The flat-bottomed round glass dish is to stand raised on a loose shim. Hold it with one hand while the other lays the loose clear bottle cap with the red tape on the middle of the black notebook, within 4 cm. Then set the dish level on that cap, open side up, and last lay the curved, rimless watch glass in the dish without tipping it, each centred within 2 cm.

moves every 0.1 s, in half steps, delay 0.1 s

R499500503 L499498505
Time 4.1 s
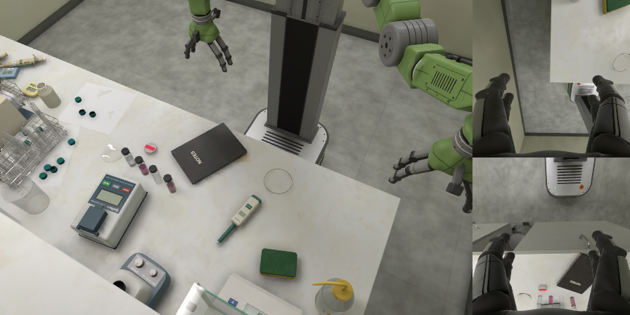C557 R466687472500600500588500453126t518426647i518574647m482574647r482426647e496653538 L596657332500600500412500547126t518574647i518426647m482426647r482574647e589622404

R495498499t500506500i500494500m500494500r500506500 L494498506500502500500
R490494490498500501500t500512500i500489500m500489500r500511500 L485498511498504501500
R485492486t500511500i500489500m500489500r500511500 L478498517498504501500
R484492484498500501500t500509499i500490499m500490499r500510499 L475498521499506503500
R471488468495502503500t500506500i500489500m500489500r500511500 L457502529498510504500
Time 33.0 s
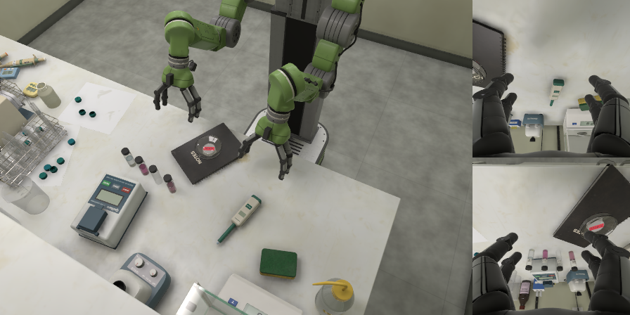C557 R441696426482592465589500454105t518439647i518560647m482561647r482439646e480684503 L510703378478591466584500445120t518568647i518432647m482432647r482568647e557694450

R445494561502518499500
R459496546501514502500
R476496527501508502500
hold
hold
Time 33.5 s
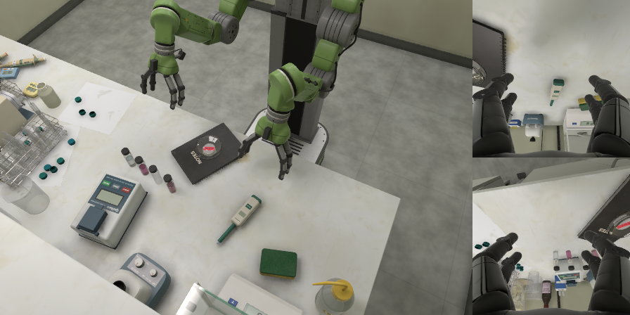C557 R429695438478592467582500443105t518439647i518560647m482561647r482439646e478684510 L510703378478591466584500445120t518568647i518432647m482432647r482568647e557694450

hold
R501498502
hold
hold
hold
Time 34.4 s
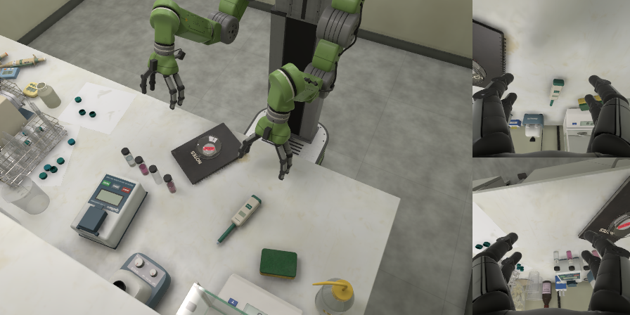C557 R429695438478592468582500443105t518439647i518560647m482561647r482439646e478684509 L510703378478591466584500445120t518568647i518432647m482432647r482568647e557694450

done
